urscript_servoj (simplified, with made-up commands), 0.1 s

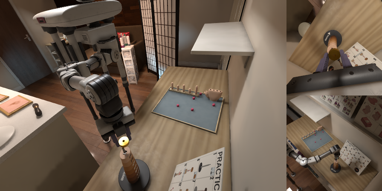R joints 73 96 -81 70 -87 100 -160, 732 -376 280, 1 1 -100, 37 93 1, 36. Torso joints 664. Base. Camera 1012 -512 680, -57 56 -60, 76 63 -14
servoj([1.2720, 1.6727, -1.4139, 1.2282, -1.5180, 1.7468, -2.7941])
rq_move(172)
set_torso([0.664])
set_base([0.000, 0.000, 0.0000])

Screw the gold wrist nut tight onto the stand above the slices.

servoj([1.2649, 1.6741, -1.4212, 1.1857, -1.5294, 1.7398, -2.8312])
rq_move(255)
set_base([0.000, 0.000, -0.0003])
